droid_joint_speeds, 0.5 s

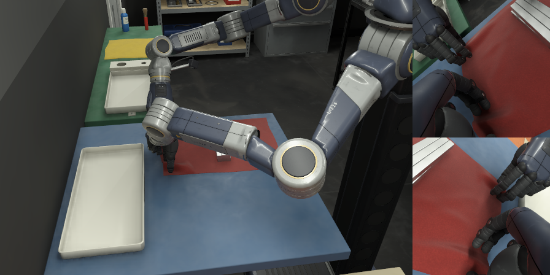R joints 38 62 -81 69 94 -69 -66, 521 -113 15, 1 0 -100, 4 100 0, 31, tips 14 22 124, 23 67 125, 6 68 125, -10 40 66, -21 39 60. L joints 30 58 -74 68 86 -70 -60, 521 55 14, 1 -1 -100, -4 100 -1, 32, tips 15 -21 124, 24 -68 125, 6 -68 125, -10 -40 66, -21 -39 59. Torso joints 608. Base. Camera 518 852 630, -10 -82 -56, -99 12 0

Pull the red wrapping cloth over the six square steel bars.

[-0.01, -0.01, 0.00, 0.03, -0.02, 0.02, 0.04, 0.82, 0.000, 0.006, 0.000, 0.000, -0.015, -0.001, 0.000, -0.012, 0.000, 0.000, 0.000, 0.000, 0.000, 0.000, 0.000, -0.02, -0.01, 0.00, 0.02, -0.01, 0.01, 0.02, 0.80, 0.001, -0.003, 0.000, 0.000, 0.011, 0.000, 0.000, 0.012, 0.000, 0.000, 0.000, 0.000, 0.000, 0.000, 0.000, 0.000, 0.000, 0.000, 0.000]
